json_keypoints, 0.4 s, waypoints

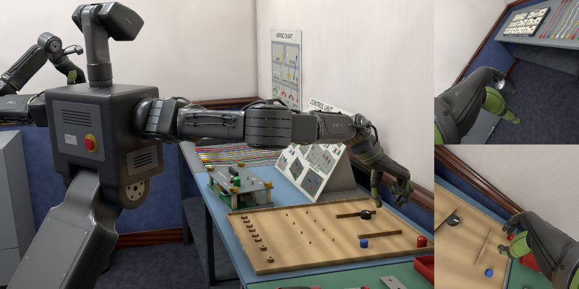R 365 -655 106, -2 0 -100, 72 -70 -1, 34, tips 15 22 125, 24 72 126, 6 71 125, -10 40 66, -21 39 60. L 298 500 322, 0 0 -100, -94 -35 0, 96, tips 15 12 123, 21 -106 124, 4 -106 125, -13 -107 122, -28 -104 102. Base. Camera -821 -1066 579, 75 61 -25, 62 -78 -5
{"right": {"points": [367.4, -654.6, 225.6, 345.6, -636.0, 106.0, 384.3, -673.6, 105.3], "thumb": [15.3, 22.3, 124.7], "index": [24.1, 71.7, 125.6], "middle": [6.2, 71.0, 125.2], "ring": [-9.7, 39.8, 65.8], "little": [-21.1, 38.7, 59.7]}, "left": {"points": [298.7, 499.7, 442.1, 243.8, 479.4, 322.3, 352.7, 519.6, 321.8], "thumb": [15.1, 12.0, 123.1], "index": [21.1, -105.7, 124.2], "middle": [4.0, -106.2, 125.3], "ring": [-12.5, -106.9, 121.5], "little": [-28.1, -104.4, 102.2]}, "base": [0.0, 0.0, 0.000]}

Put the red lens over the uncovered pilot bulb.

{"right": {"points": [370.2, -712.4, 213.5, 356.3, -688.0, 93.8, 378.2, -737.2, 93.3], "thumb": [14.6, 22.4, 124.7], "middle": [6.2, 70.7, 125.2], "ring": [-9.7, 39.7, 65.7], "little": [-21.3, 39.1, 59.4]}, "left": {"points": [298.9, 499.8, 442.1, 243.9, 479.4, 322.4, 352.8, 519.5, 321.8]}, "base": [0.1, 0.0, 0.000]}
